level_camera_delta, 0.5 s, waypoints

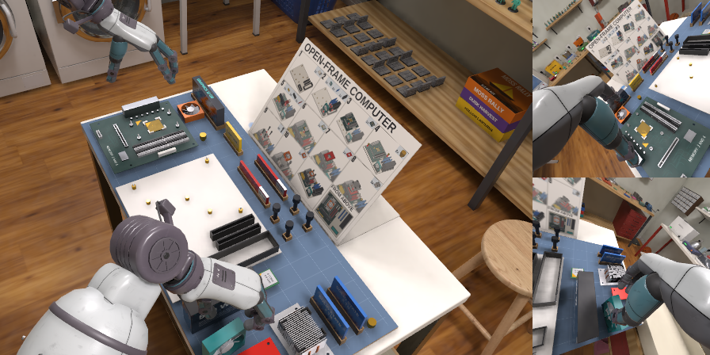R 2 794 384, 0 100 1, 100 0 -5, 48, tips 22 23 154, 30 91 155, 6 92 155. L -247 748 973, 0 100 1, -99 1 -11, 119, tips 22 14 152, 30 -130 154, 6 -130 154. Camera 926, 6 75 66, 100 -8 0

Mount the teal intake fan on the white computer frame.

R494496484499570500494t499504500i500498500m500498500 L500500500
